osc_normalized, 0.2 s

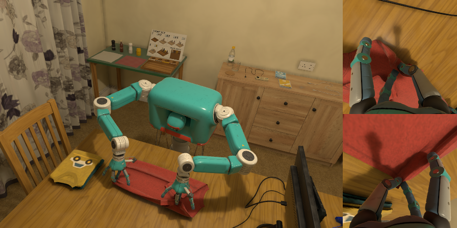R 569 -113 45, 25 2 -97, 96 10 25, 0, tips 0 -3 124, 75 0 122, 0 9 125, -76 0 122. L 549 237 83, 26 3 -97, 96 11 26, 0, tips 0 4 124, 77 0 121, 0 -10 124, -76 0 122. Base. Camera 1208 476 1056, -75 -35 -56, -47 88 7

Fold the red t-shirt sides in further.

[-0.042, -0.004, 0.011, 0.014, -0.052, 0.000, 1.00, 0.000, 0.000, 0.000, 0.000, 0.000, 0.000, 0.000, 0.000, 0.000, 0.000, 0.000, 0.000, -0.095, -0.007, 0.018, 0.004, -0.057, 0.001, 1.00, 0.000, 0.000, 0.000, -0.006, 0.000, 0.001, 0.000, 0.000, 0.000, 0.000, 0.000, 0.000, 0.000, 0.000, 0.000]
